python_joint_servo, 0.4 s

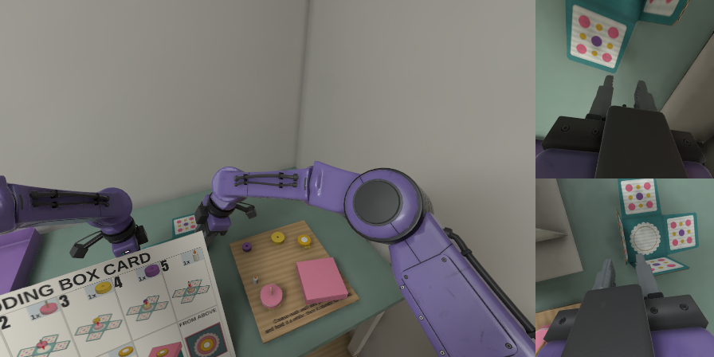R joints 112 -4 44 61 -8 -50 -61, 596 100 108, 9 47 -88, 95 21 21, 34. L joints 128 13 8 84 -5 -54 -46, 571 276 58, 1 0 -100, -93 -36 0, 34. Torso joints 711. Base. Camera 135 -13 641, 79 -12 -60, -15 -99 0
right.servo_j([1.951, -0.071, 0.773, 1.072, -0.134, -0.877, -1.060])
right.gripper.move(0.034)
left.servo_j([2.236, 0.222, 0.138, 1.464, -0.096, -0.935, -0.798])
left.gripper.move(0.034)
torso.move(0.711)
base.move(0.000, 0.000, 0.000)

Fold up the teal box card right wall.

right.servo_j([1.848, -0.134, 0.767, 0.956, -0.141, -0.872, -1.090])
left.servo_j([2.238, 0.222, 0.138, 1.467, -0.096, -0.933, -0.798])
